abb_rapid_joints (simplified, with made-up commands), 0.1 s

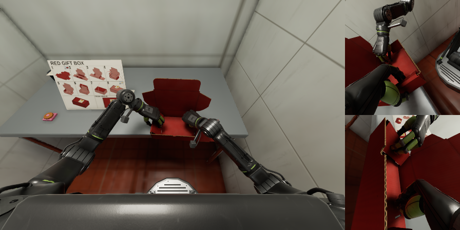R joints 13 27 -37 114 14 -56 -12, 469 -97 827, 43 -14 -89, 61 78 17, 0, tips 15 37 124, 24 48 125, 6 49 125, -10 43 56, -22 42 51. L joints 33 26 -33 95 70 -89 -55, 434 105 854, 0 2 -100, 6 100 2, 35, tips 15 -28 124, 24 -78 126, 6 -79 125, -10 -40 66, -22 -39 59. Torso joints 447. Base. Head 0 54. Camera 94 0 1407, 59 0 -80, 0 -100 0
T_ROB_R: MoveAbsJ [12.8,26.9,-36.5,113.7,14.1,-55.9,-11.9], v10, fine, tool0;
T_ROB_R: g_MoveTo 0.0;
T_ROB_R: Set_thumb [15.3,36.5,123.8];
T_ROB_R: Set_index [23.7,48.2,124.6];
T_ROB_R: Set_middle [6.4,48.8,124.5];
T_ROB_R: Set_ring [-10.1,43.3,55.7];
T_ROB_R: Set_little [-22.3,42.1,51.0];
T_ROB_L: MoveAbsJ [33.0,25.9,-32.6,94.8,70.0,-89.4,-55.3], v10, fine, tool0;
T_ROB_L: g_MoveTo 35.3;
T_ROB_L: Set_thumb [15.3,-28.2,124.4];
T_ROB_L: Set_index [24.0,-78.4,125.7];
T_ROB_L: Set_middle [6.2,-78.6,125.3];
T_ROB_L: Set_ring [-9.7,-40.2,65.9];
T_ROB_L: Set_little [-21.7,-39.3,59.1];
Set_torso [446.6];
Set_base [0.0,0.0,0.0];
Set_head [0.0,53.6];

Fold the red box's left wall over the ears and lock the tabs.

T_ROB_R: MoveAbsJ [12.4,26.8,-36.7,112.7,14.5,-55.2,-11.8], v80, fine, tool0;
T_ROB_R: Set_thumb [25.3,66.5,109.8];
T_ROB_R: Set_index [19.8,36.7,119.1];
T_ROB_R: Set_middle [4.2,32.3,113.5];
T_ROB_R: Set_ring [-10.1,43.2,55.7];
T_ROB_R: Set_little [-21.9,42.1,51.1];
T_ROB_L: MoveAbsJ [33.0,26.1,-32.6,94.6,69.9,-89.5,-55.7], v30, fine, tool0;
T_ROB_L: g_MoveTo 31.6;
T_ROB_L: Set_thumb [15.4,-31.2,124.4];
T_ROB_L: Set_index [23.7,-76.6,125.3];
T_ROB_L: Set_middle [5.8,-77.8,125.2];
T_ROB_L: Set_ring [-9.7,-40.2,65.7];
T_ROB_L: Set_little [-21.2,-39.4,58.4];
